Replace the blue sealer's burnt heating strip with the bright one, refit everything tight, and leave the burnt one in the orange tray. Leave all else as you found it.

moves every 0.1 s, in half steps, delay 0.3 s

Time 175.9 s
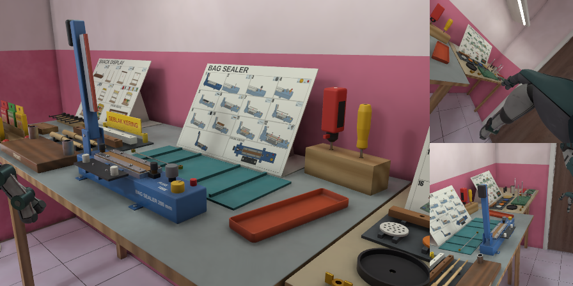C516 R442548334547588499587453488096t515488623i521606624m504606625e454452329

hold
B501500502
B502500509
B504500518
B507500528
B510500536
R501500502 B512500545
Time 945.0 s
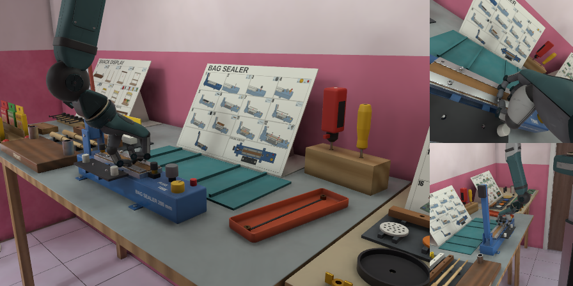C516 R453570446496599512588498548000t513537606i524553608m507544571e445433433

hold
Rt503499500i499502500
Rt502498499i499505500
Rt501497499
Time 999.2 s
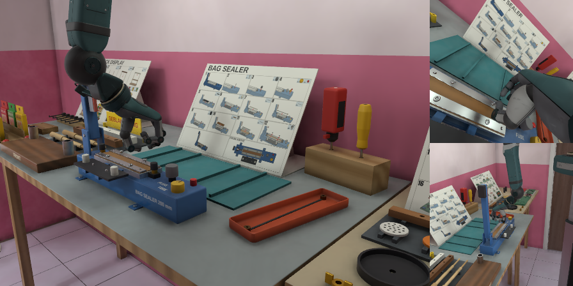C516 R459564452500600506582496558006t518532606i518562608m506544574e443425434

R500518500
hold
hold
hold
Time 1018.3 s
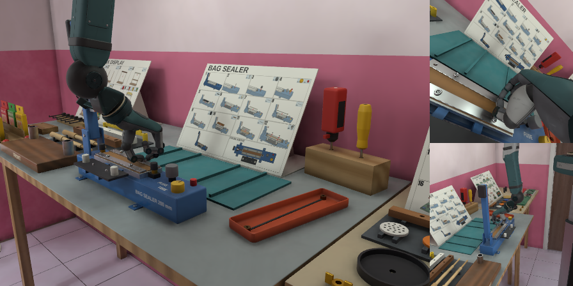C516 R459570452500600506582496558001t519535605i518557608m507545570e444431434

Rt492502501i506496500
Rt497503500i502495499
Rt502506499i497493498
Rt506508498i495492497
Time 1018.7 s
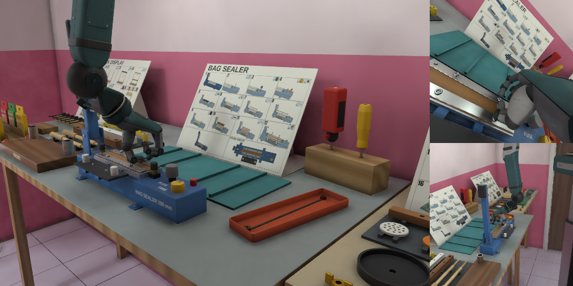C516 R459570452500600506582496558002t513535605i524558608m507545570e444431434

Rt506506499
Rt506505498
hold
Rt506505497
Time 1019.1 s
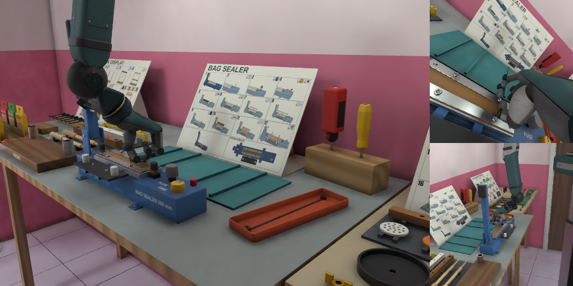C516 R459570452500600507582496558000t511538606i524554608m507545570e444431434

Rt506505496i497494496
Rt507506496
Ri497494496
Rt505507496
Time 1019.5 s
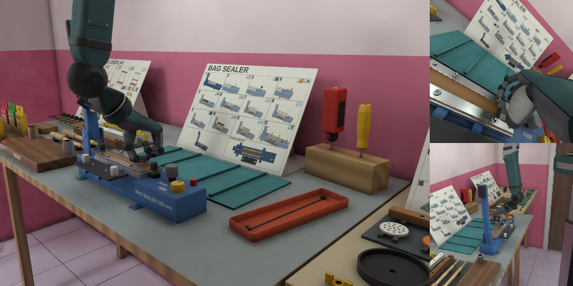C516 R459570452500600507582496558000t512538606i524554609m507545570e444431434

Rt504507496
Rt501499500i499500500
Rt501498499i499503499
Rt501497499i499505499
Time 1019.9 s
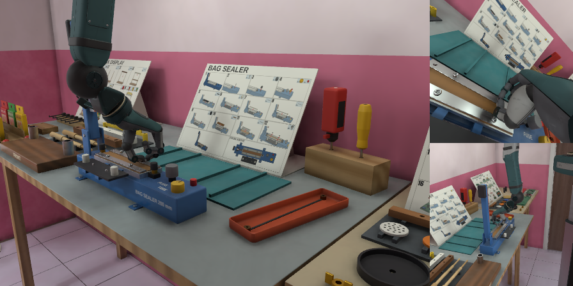C516 R459570452500600507582496558000t517537606i519555609m507545570e444431434

Rt499497500i501504500
Rt495499500i505502500
Rt492501500i508498500
Rt491502500i508497500
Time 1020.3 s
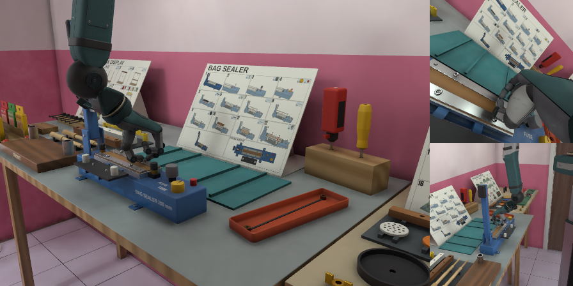C516 R459570452500600506582496558002t518535605i518558608m507545570e444431434

Rt495503500i504495500
Rt500505500i499494499
Rt505508498i495492497
Rt506508498i495492497
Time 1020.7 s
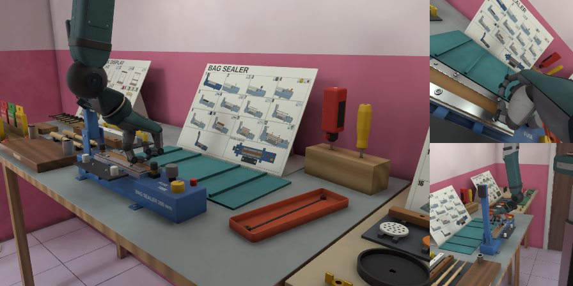C516 R459570452500600506582496558001t511535605i526558608m507545570e444431434

Rt506505498
Ri497494497
Rt506505497
Rt506505497i497494496
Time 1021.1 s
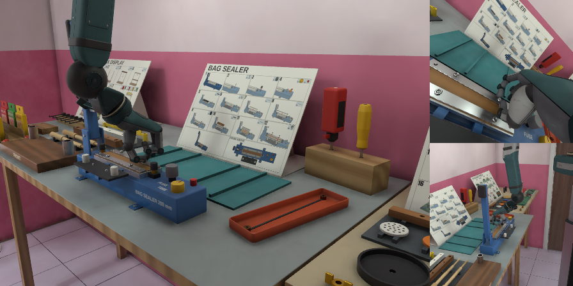C516 R459570452500600507582496558000t511539606i525554608m507545570e444431434

Ri497494496
Rt506506496i497494496
Rt506507496
hold
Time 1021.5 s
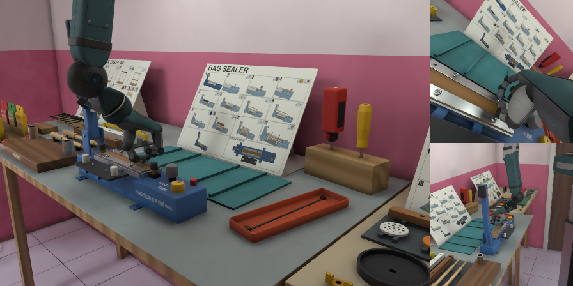C516 R459570452500600507582496557000t514537606i523554609m507545570e444431434

hold
Rt502499499i499502499
Rt502497499i498505500
Rt500497499i499505500
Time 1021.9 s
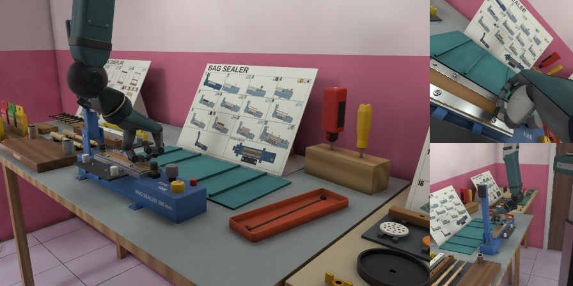C516 R459570452500600507582496557000t517536606i520555609m507545570e444431434

Rt497498500i503503500
Rt493500500i507500500
Rt491501500i508497499
Rt493502500i506496500
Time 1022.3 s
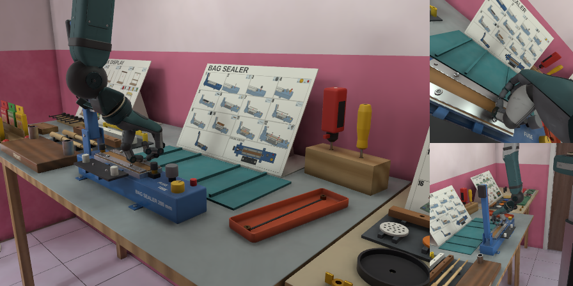C516 R459570452500600506582496558002t519534605i518558608m507545570e444431434

Rt498504500i501494499
Rt503507499i496492498
Rt506509498i495491497
Rt506506498i496494497
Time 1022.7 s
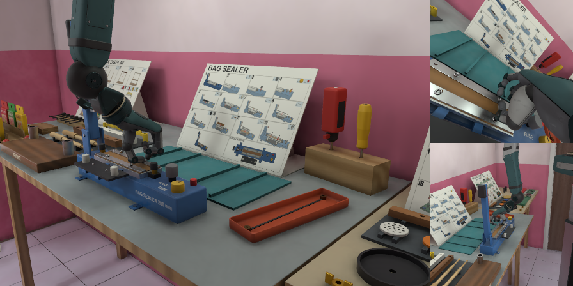C516 R459570452500600506582496558001t510535605i527557608m507545570e444431434

hold
Rt506505497
Rt506505497i496494496
hold
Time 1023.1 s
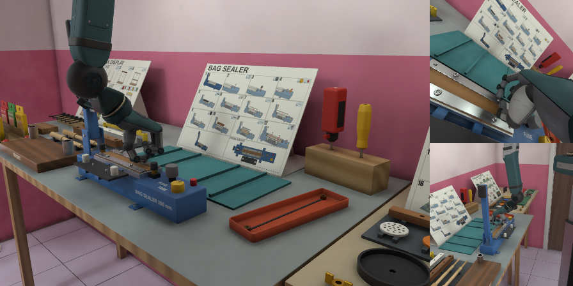C516 R459570452500600507582496558000t511538606i525553608m507545570e444431434

Rt506506496i497494496
Ri498494496
Rt505507495
Rt504507496
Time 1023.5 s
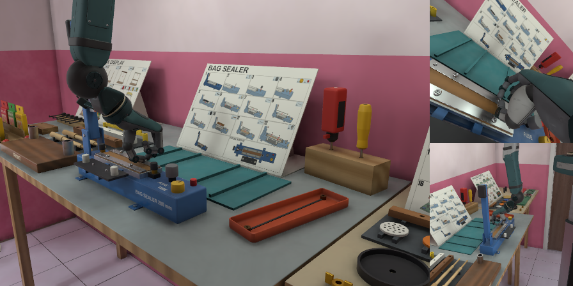C516 R459570452500600507582496558000t514537607i522554609m507545570e444431434

Rt501499500i500501500
Rt502498499i500504499
Rt501497499i500505499
Rt498497500i502504500
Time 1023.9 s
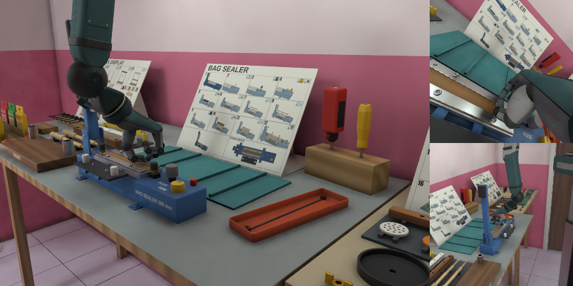C516 R459570452500600507582496558000t518537606i519555608m507545570e444431434

Rt494499500i505501500
Rt491501500i508498500
Rt491502500i507496500
Rt496503500i503495500
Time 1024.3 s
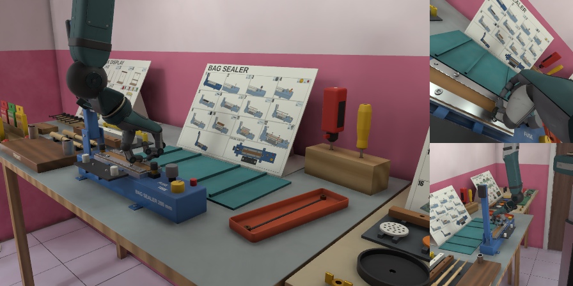C516 R459571452500600506582496558003t519534605i519559608m507545570e444431434

Rt502506499i498493499
Rt506508498i495491497
Rt506506498
Ri496494497
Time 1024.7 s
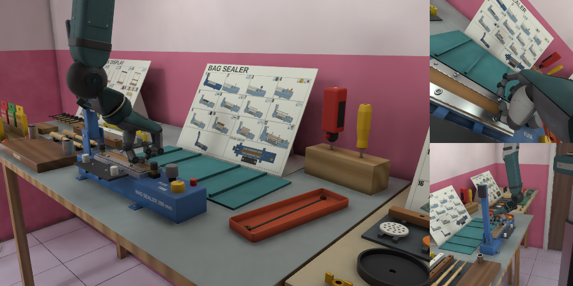C516 R459570452500600506582496558000t509536605i527555608m507545570e444431434

Rt505505498
Rt505505497
Rt505506497i497494496
Rt505506497
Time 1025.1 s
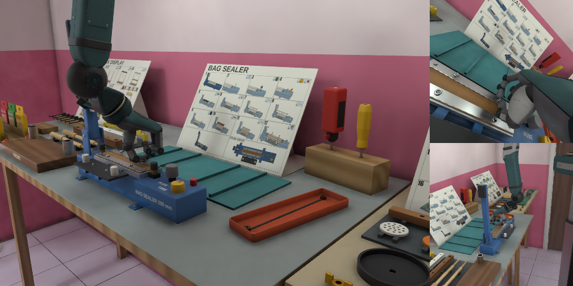C516 R459570452500600507582496558000t512538606i524554609m507545570e444431434

Rt505506496i497494496
Rt505507496
hold
Rt502507496
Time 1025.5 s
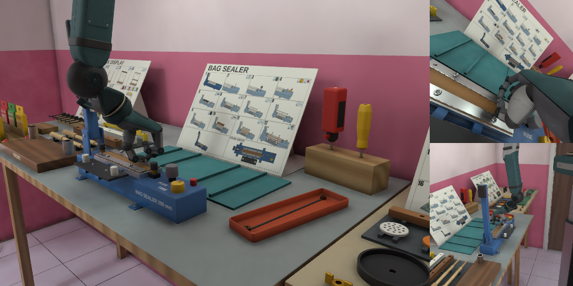C516 R459570452500600507582496558000t515537606i521555609m507545570e444431434

Rt501503498i500497498
Rt502499499i500503499
Rt502497499i499505500
hold
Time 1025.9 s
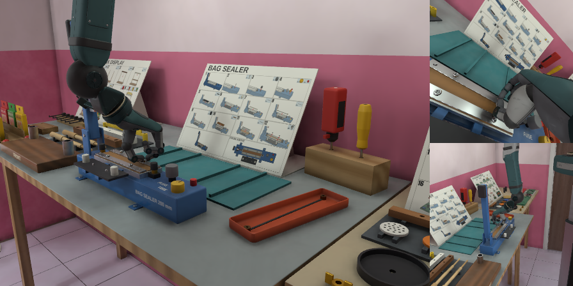C516 R459570452500600507582496558000t517536606i519555609m507545570e444431434

Rt500497500i500503500
Rt499499500
hold
Rt500500501
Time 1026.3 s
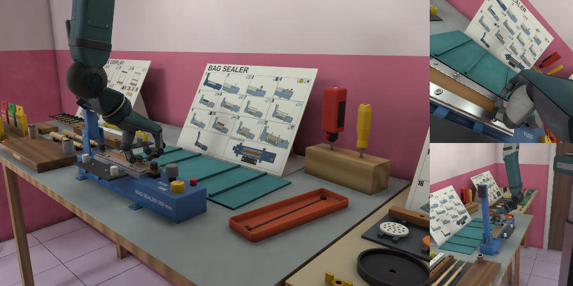C516 R459570452500600506582496558004t519533605i518560608m507545570e444431434

Rt500499501i500501500m500499503
Rt499499501i499502500m500499504
Rm500499504
hold
R500502500
hold
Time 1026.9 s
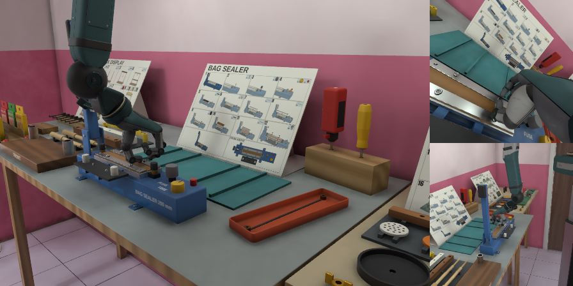C516 R459570452500600506582496558005t518533606i518562608m507544573e444431434

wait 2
Rt500505500i501495500
hold
Ri500495500
Rt500498500i500495500
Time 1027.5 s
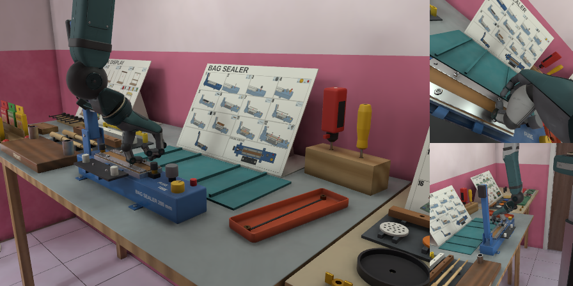C516 R459571452500600506582496558004t517533606i518561608m507543574e444432434

Rt500496500i500495500
Rt500498499i500499499
Rt501502499i501498498m500500499
Rt501504498i501498497m500500497
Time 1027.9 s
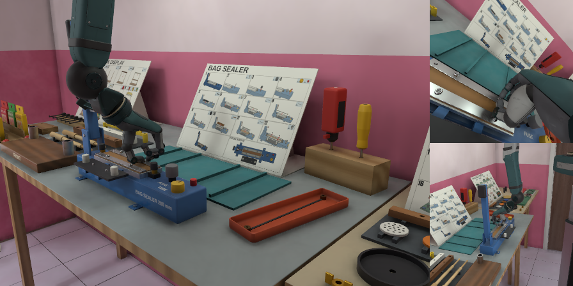C516 R459571452500600507582496558000t517535606i518556608m507543574e444432434

Rt501504499i501496498
Rt500503499m500500497
Rt500502500i500497499m500500497
Rm500500497
Rm500500497
